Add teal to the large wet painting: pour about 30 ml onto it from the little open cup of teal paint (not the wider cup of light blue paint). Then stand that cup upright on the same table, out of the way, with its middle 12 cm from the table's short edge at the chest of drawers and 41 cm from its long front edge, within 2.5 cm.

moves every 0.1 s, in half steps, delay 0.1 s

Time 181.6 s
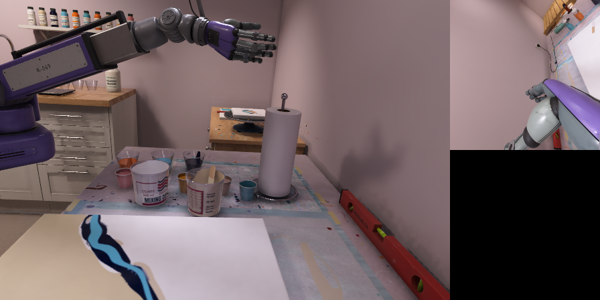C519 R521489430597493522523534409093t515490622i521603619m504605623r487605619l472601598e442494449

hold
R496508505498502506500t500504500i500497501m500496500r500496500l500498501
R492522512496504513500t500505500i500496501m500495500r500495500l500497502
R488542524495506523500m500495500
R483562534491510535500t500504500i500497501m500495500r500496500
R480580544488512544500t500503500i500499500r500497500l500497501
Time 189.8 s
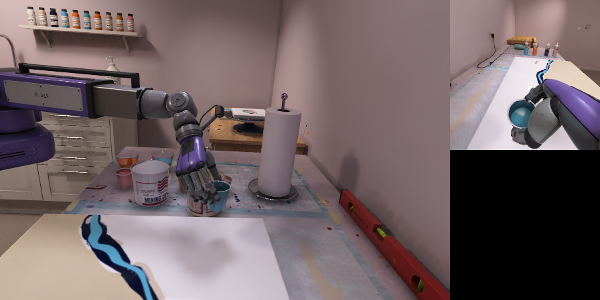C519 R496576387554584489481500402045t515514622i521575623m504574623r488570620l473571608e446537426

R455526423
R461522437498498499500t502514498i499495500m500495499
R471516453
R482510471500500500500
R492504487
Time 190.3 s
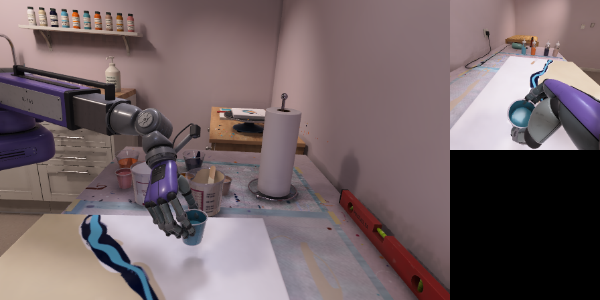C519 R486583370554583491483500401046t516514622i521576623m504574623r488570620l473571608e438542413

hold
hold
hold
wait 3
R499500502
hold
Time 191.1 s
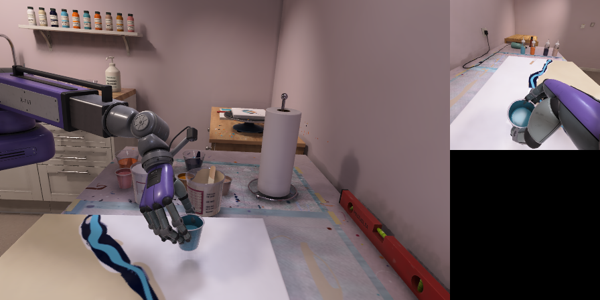C519 R485583369554584491483500401046t516514622i521576623m504574623r488570620l473571608e438542412

R499498502
Rt500514497i500493499
R499498502499500502500
R499496502499500508500
R499496502499500516500
R499494502497500528500
R501492503497500537500
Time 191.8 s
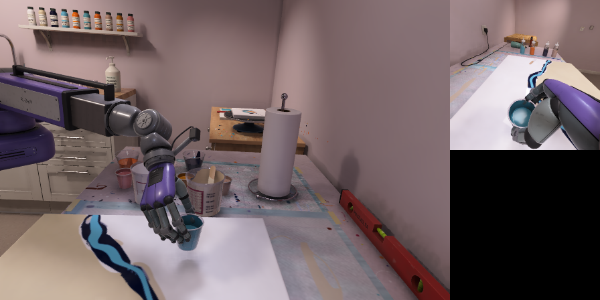C519 R485583369547588490483498401045t515515622i521576623m504575623r488570620l473571608e442540413

R503492503497500541500
R503494503497500543500
R506496502497500543500
R506498502497500543500
R506500502497500541500
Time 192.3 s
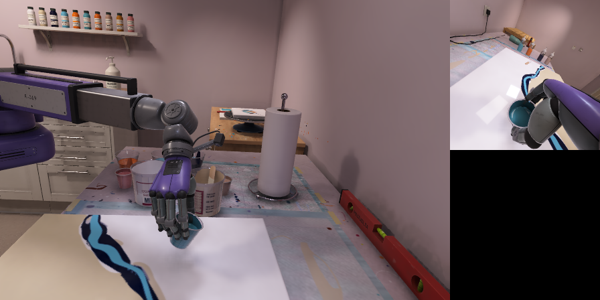C519 R485582369511599487486489402045t515515622i521576623m504575623r488570620l473571608e458536413

R508502502496500539500
R508502502497500535500
R506502502497500530500
R504500501498500527500
R504500501497500522500
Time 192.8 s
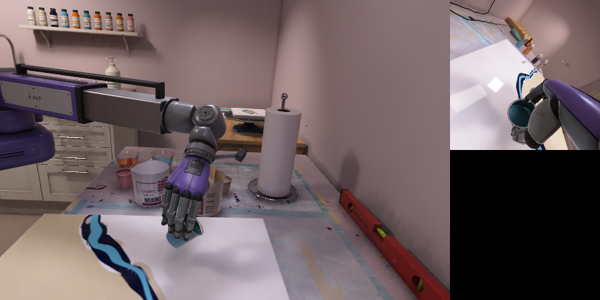C519 R485583369479596484490482402045t515515622i521576623m504575623r488570620l473571608e472539413

R504502501498500520500
R505502504500500521500
R506502502499500523500
R504502501497500522500
R504502501498500520500
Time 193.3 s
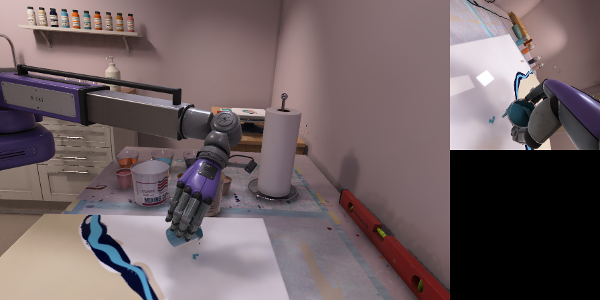C519 R486584369460590483495479402045t515515622i521576623m504575623r488570620l473571608e481542414

R506502502498500520500
R506500502498500520500
R506500502497500522500
R504500501498500520500
R504500501499500516500
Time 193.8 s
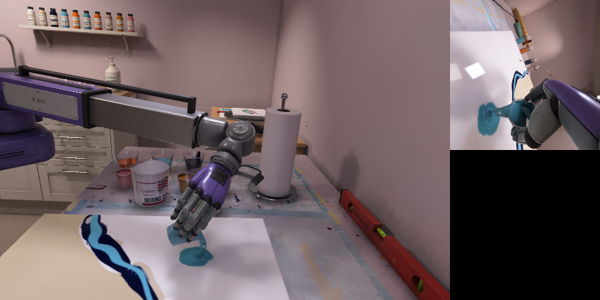C519 R487584369443580481499476403045t515515622i521576623m504575623r488570620l473571608e489547414

R501498503501500511500
hold
Rt499513498
hold
hold
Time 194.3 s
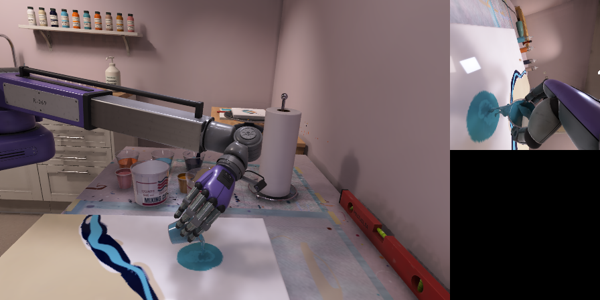C519 R487584369438576481501476403045t515515622i521576623m504575623r488570620l473571608e491548414

hold
hold
hold
hold
hold
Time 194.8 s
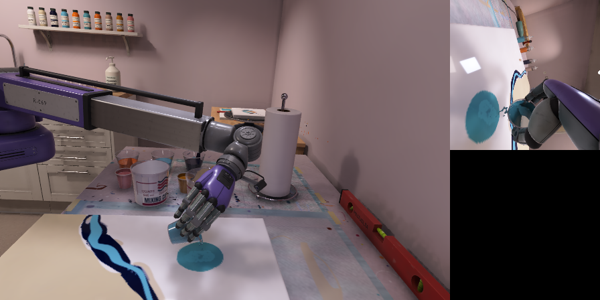C519 R487584369438576481500476403045t514515622i521576623m504575623r488570620l473571608e491548414

hold
R497498501499500497500t501513498
R496498501500500487500
R492496499501500477500
R487492500503500465500
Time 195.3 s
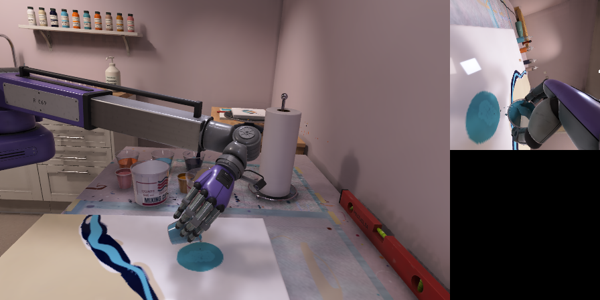C519 R487584369443580481499476403045t514515622i521576623m504575623r488570620l473571608e488546414

R485490500503500457500
R485490501504500453500
R487490500505500451500
R487492500505500451500
R487492500505500451500
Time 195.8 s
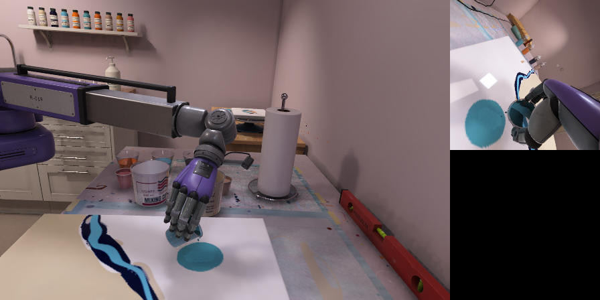C519 R485583369479597484490482402045t514515622i521576623m504575623r488570620l473571608e469538413

R489492501503500453500
R489494501503500453500
R491496501505500451500t502514497
R494498500505500451500
R494502500503500453500
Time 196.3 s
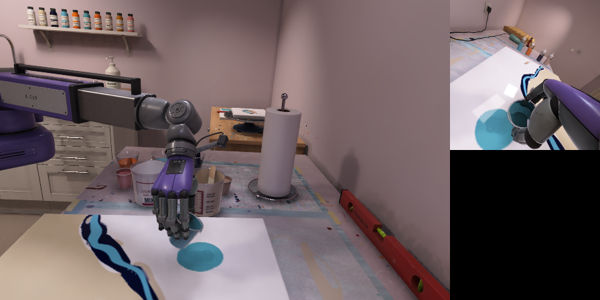C519 R485582369523597489484492402045t515515622i521576623m504575623r488570620l473571608e449537413

R496504501502500454500
R496502501503500463500
R497502501502500473500
R499500502500500485500
hold
